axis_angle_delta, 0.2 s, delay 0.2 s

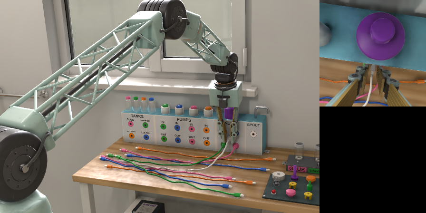R 1106 -201 84, 18 1 -98, 0 -100 -1, 23. Camera -576 -621 761, 88 38 -29, 38 -92 -6

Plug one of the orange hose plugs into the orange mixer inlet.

position: -0.3 -0.1 1.0; rotation: -0.47 -0.84 -0.29 0.1; gripper: 2.3
